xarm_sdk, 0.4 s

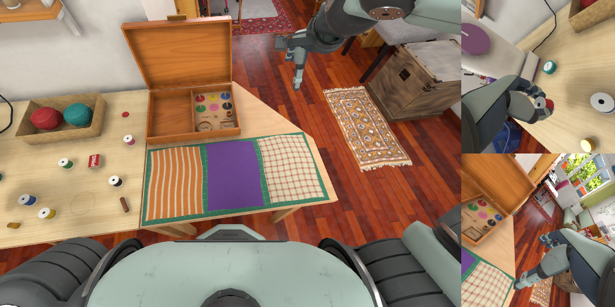R 489 -144 1067, 0 0 -100, 100 0 0, 81, tips 13 -10 103, 18 89 104, 3 90 105, -11 90 102. L 225 722 834, -1 1 -100, -49 -87 -1, 21, tips 13 -21 104, 20 -52 105, 5 -57 105, -8 -35 48. Base. Head 0 62. Camera 116 2 1362, 47 0 -88, 0 -100 0
right.set_servo_cartesian([488.9, -144.4, 1067.2, -179.9, 0.0, 90.0])
right.set_gripper_position(850)
right.move_thumb(12.5, -10.3, 103.3)
right.move_index(17.8, 89.0, 104.3)
right.move_middle(3.3, 89.6, 105.3)
right.move_ring(-10.6, 89.9, 102.2)
left.set_servo_cartesian([224.6, 722.3, 834.3, -179.6, 0.5, -29.2])
left.set_gripper_position(222)
left.move_thumb(13.0, -20.7, 104.5)
left.move_index(19.5, -52.0, 104.7)
left.move_middle(4.9, -56.6, 105.4)
left.move_ring(-8.2, -34.6, 48.0)
base.move(0.0, 0.0, 0.0)
head.move(-0.1, 62.1)

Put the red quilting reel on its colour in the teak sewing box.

right.set_servo_cartesian([489.1, -144.2, 1067.1, -180.0, 0.0, 90.0])
left.set_servo_cartesian([290.6, 663.4, 850.2, -180.1, 0.4, -37.9])
left.set_gripper_position(67)
left.move_thumb(13.0, -33.7, 101.5)
left.move_index(18.5, -47.0, 103.7)
left.move_middle(4.9, -47.6, 102.3)
left.move_ring(-8.2, -34.8, 47.7)
base.move(-0.2, 0.1, 0.0)
